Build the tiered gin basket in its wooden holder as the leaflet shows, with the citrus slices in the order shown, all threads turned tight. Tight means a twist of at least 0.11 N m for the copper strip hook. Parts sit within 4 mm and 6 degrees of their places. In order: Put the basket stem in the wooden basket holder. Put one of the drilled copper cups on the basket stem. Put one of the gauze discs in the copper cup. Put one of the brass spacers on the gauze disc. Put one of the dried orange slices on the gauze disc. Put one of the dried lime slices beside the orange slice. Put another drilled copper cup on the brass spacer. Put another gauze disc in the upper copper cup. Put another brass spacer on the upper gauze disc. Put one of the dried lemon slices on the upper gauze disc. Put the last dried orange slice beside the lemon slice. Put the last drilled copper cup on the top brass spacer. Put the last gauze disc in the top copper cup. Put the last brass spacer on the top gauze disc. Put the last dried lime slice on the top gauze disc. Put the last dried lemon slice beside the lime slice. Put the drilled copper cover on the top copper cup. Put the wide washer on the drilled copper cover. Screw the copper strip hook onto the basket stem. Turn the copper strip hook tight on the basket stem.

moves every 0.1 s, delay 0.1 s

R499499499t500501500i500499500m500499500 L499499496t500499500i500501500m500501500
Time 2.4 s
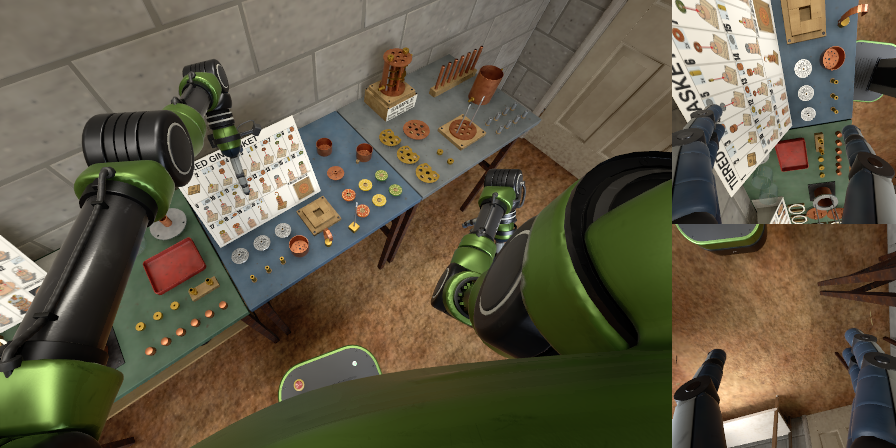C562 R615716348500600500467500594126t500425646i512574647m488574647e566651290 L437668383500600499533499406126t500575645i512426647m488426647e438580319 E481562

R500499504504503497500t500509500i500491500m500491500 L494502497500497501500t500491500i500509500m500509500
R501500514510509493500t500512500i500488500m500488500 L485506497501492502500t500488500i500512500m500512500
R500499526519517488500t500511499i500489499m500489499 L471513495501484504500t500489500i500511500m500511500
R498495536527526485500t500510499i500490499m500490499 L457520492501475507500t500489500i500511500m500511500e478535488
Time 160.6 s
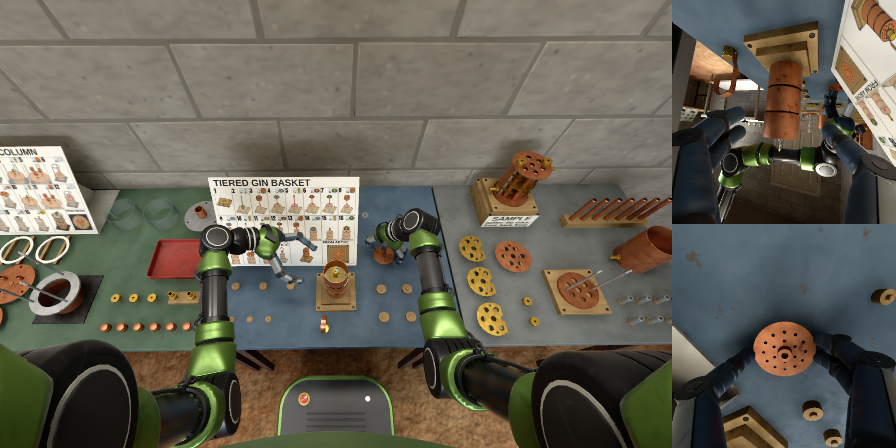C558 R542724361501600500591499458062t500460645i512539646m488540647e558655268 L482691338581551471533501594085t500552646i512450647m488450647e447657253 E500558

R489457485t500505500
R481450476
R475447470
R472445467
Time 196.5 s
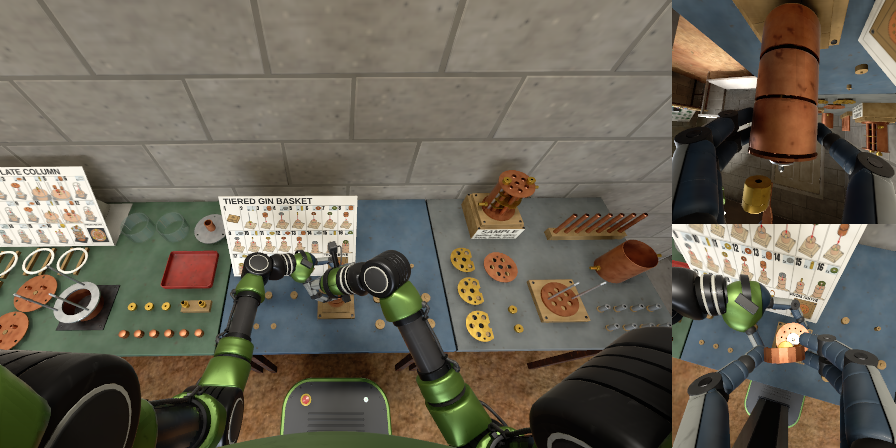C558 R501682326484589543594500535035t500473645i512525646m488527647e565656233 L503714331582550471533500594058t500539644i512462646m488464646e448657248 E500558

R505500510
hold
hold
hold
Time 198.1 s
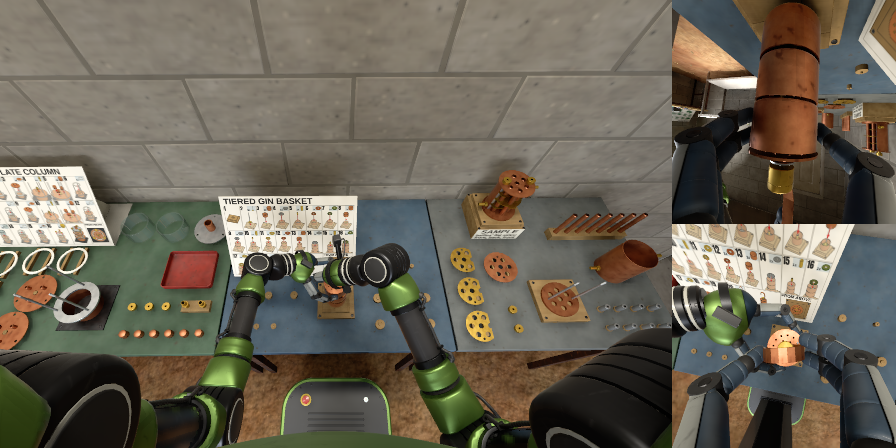C558 R503686330489590542597500525035t500473645i512524646m488526646e563657236 L503714331582550471533500594059t500539644i512462646m488464646e448657248 E500558

R498501498500526500500 L499500499
R498501499500526501500
R499501499500526501500
R498500499501526500500
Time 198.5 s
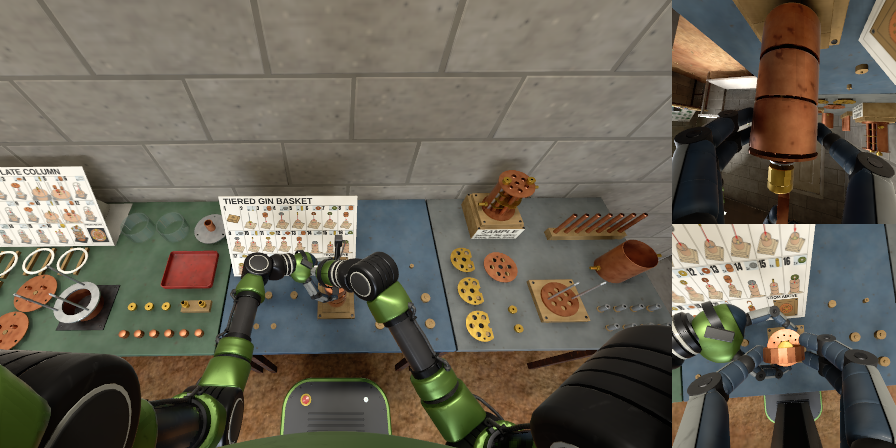C558 R503686330501590543600500497035t500473645i512524646m488526646e565657235 L503714331582550471533500594059t500539644i512462646m488464646e448657248 E500558

R498500499501526500500
R498500499501525500500
R499499499500518500500
R499497499500510500500
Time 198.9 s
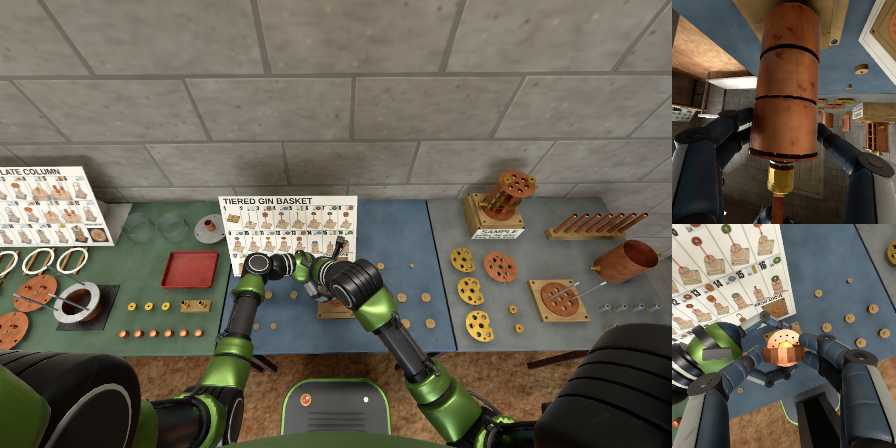C558 R503686330513590541595500469035t500473645i512524646m488526646e566657237 L503714331582550471533500594059t500539644i512462646m488464646e448657248 E500558

R500497499
hold
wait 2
Rt500505499i500499500m500496499
Rt500502500m500499500
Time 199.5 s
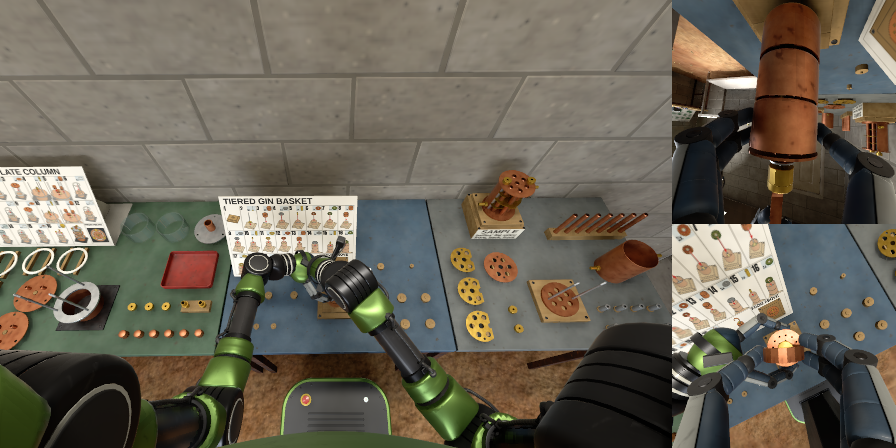C558 R503686330516590540593500464036t500472646i512524646m488526646e565657238 L503714331582550471533500594059t500539644i512462646m488464646e448657248 E500558

Rt500499500i500501500m500501500 Lt500474495i500524495m500523494
Rt500498500i500502500m500502500
Rt500497500i500504500m500503500
Rt500496500i500504500m500504500
Rt500495500i500507500m500505500
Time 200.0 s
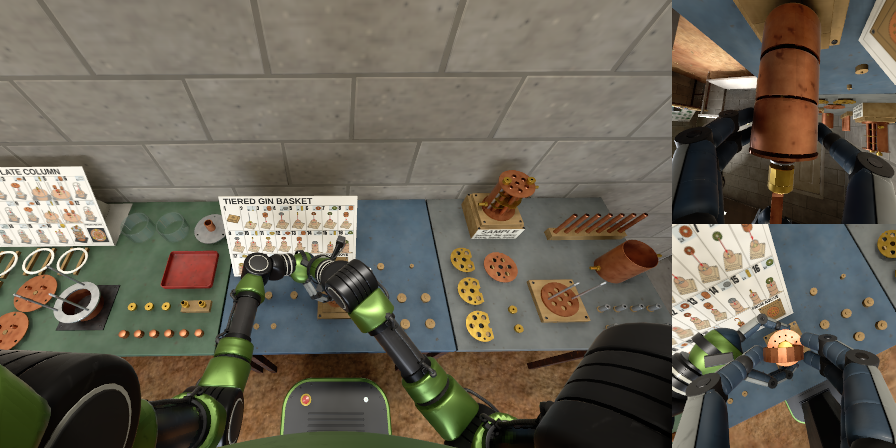C558 R503685330516590540593500464040t500470646i512526647m488529646e565657238 L503714331582550471533500594059t500539645i512463646m488465646e448657248 E500558

Ri500506500
hold
hold
R501499500499500501500m500501500
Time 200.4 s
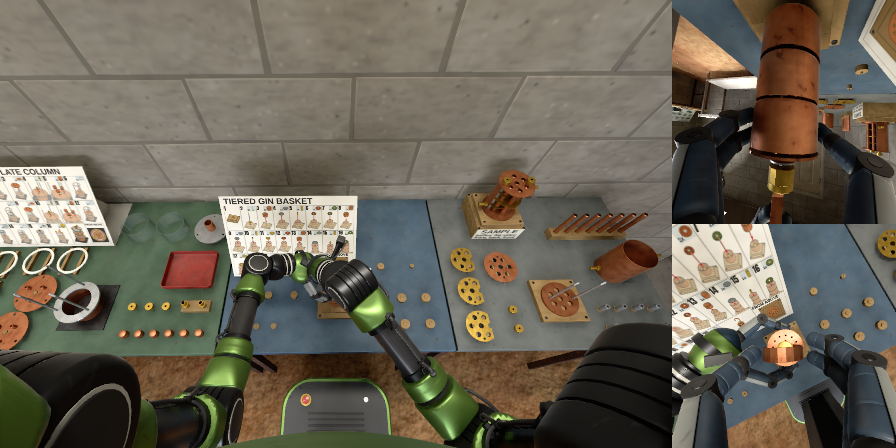C558 R503685330516590540593500464051t500465646i512533647m488533646e565657238 L503714331582550471533500594059t500539645i512463646m488465646e448657248 E500558

R505497505494500502500
R510493511489500504500
R515490514485499506500
R518490512483498507500
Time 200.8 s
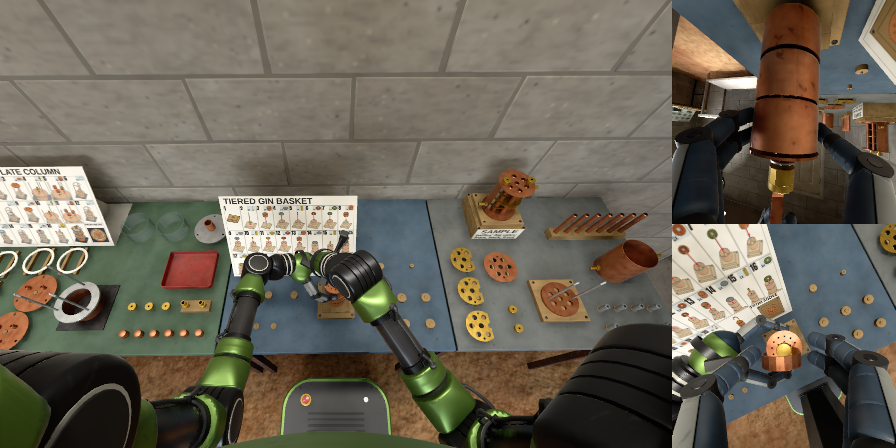C558 R504684332513593533593500464051t500465646i512534647m488534646e563657240 L503714331582550472533500594059t500539645i512463646m488465646e448658249 E500558

R520490508482498507500
R520491502482498507500
R519493497482498507500
R517496492483499506500
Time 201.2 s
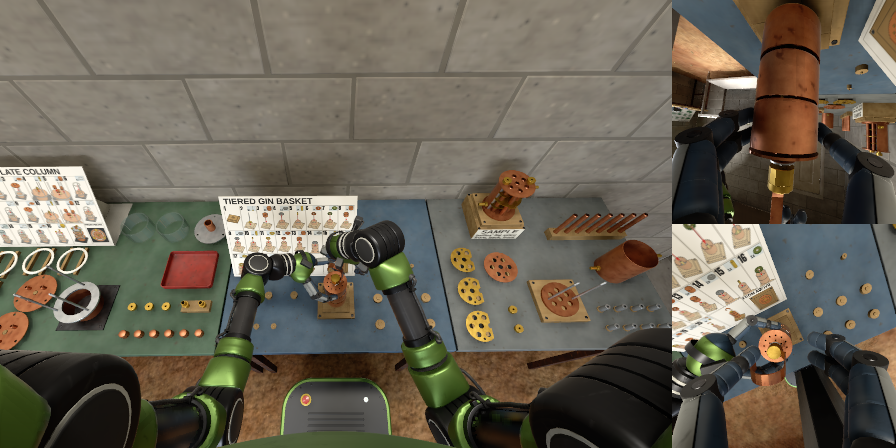C558 R511682334505599514594501466051t500465646i512534647m488534646e558658246 L503714331582550471533500594059t500539645i512463646m488465646e448657248 E500558

R516498487487499504500
R514499482
R508500477
R501500474
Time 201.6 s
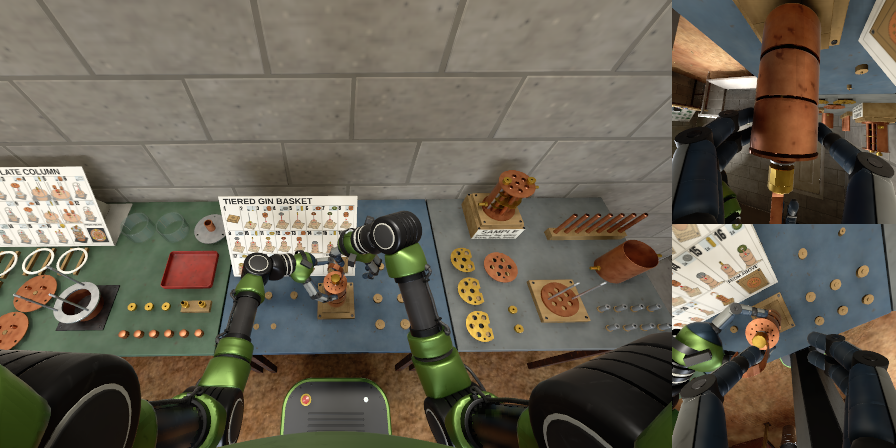C558 R515681330500600501594500467051t500465646i512534647m488534646e558657248 L503714330582550471533500594059t500539645i512463646m488465646e448657248 E500558

R491500476
R484500481
R478500490
R476500500
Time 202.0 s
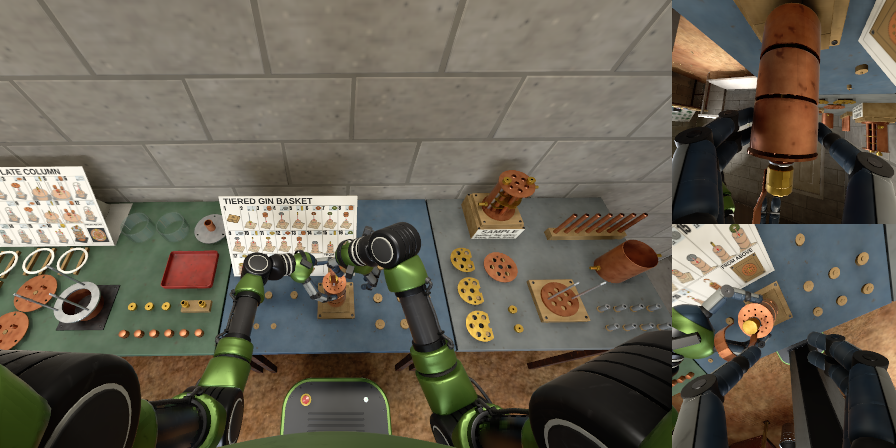C558 R514681324500600501594500467051t500466646i512534647m488534646e560657243 L502713331582550472533500594058t500539645i512463646m488465646e448658248 E500558

R478500510
R483500517
R492499522t500498499
R502499523
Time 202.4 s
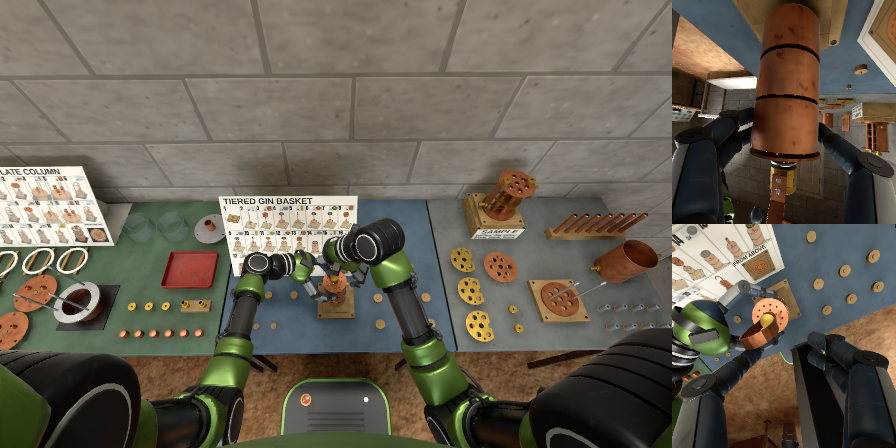C558 R506681326500600500594500467050t500466646i512534647m488534646e558658247 L503713331582550472533500594058t500539645i512463646m488465646e448657248 E500558

R512499520
R519499514t500499500
R523500505
R524500495
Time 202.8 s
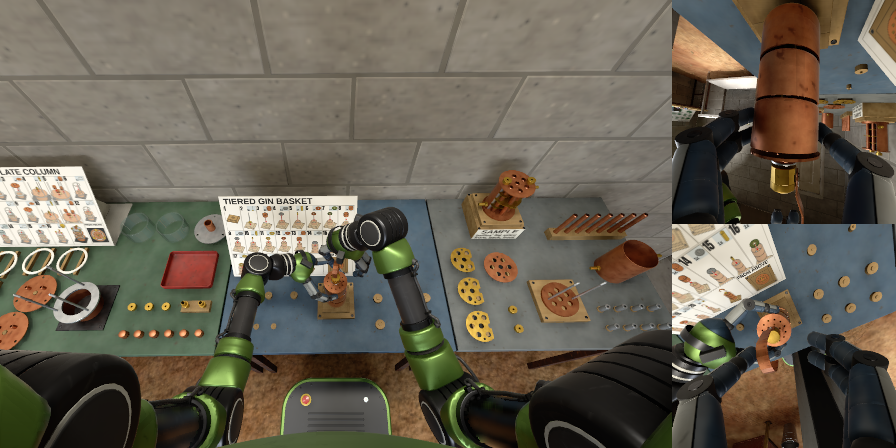C558 R510681333500600500594500467053t500463645i512534647m488534646e556657252 L503713330582550471533500594059t500540645i512463646m488465646e448657248 E500558

R520500485
R515500479
R505500476t500502500
R496500476t500503501
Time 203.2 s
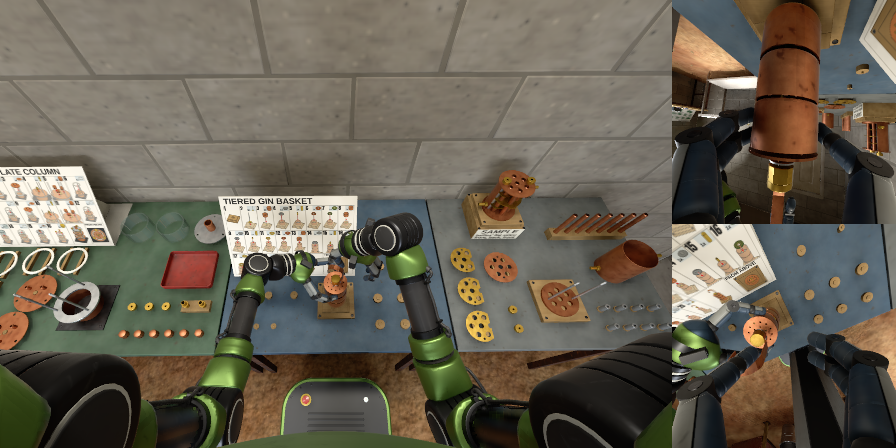C558 R516681329500600501594500467053t500463645i512534647m488534646e558658247 L503714330582550471533500594058t500539645i512463646m488465646e448657248 E500558

R486500480
R479500486
R476500496
R476500506
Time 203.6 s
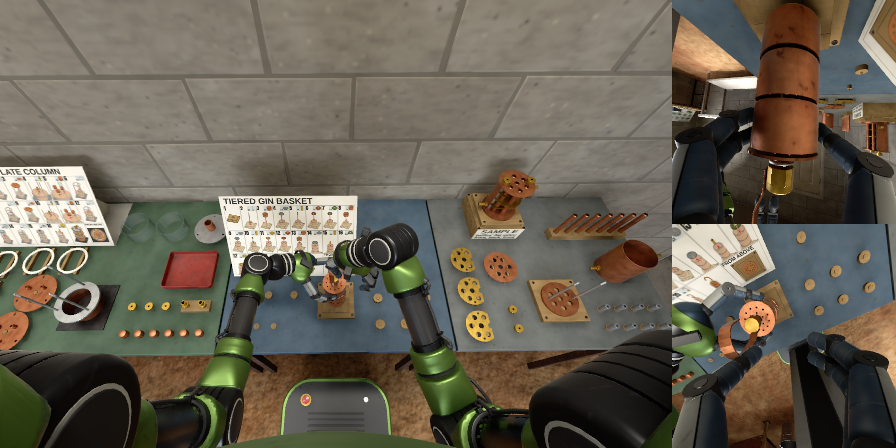C558 R512682323500600501594500467049t500467646i512534647m488534646e560657243 L502713331582550472533500594058t500539645i512463646m488465646e448658248 E500558

R481500515t500498500
R489500521t500497500
R499499523
R508499522t500497500
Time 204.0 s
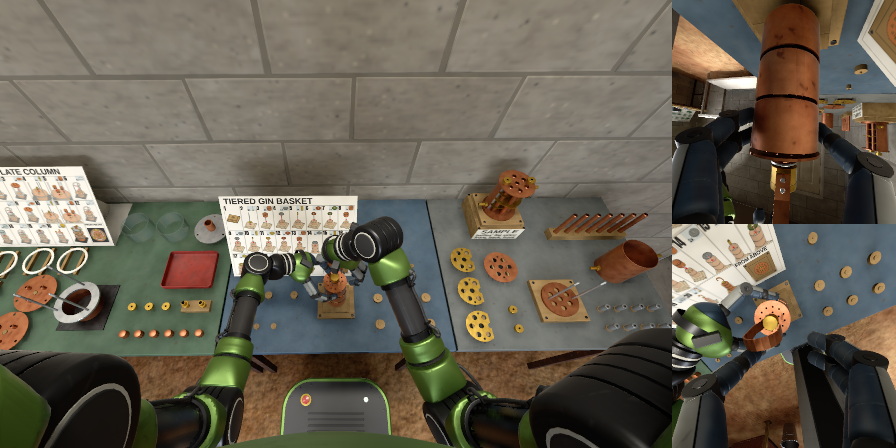C558 R506682328500600500594500467050t500466646i512534647m488534646e557657248 L503713331582550472533500594058t500539645i512463646m488465646e448657248 E500558

R517499515
R522499508
R524500498
R522500489t500501499
